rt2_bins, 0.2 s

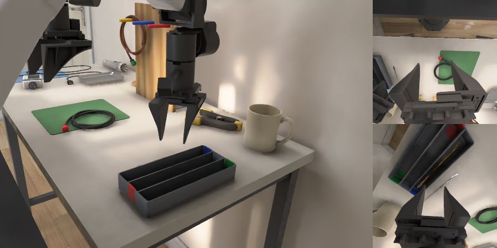R 441 -228 75, 1 -1 -100, -62 79 -1, 45. L 272 32 163, -4 -1 -100, -12 99 -1, 75. Camera 110 -663 339, 59 70 -40, 78 -62 5

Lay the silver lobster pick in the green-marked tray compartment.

0 140 137 128 128 130 200 90 128 128 128 128 128 128 0
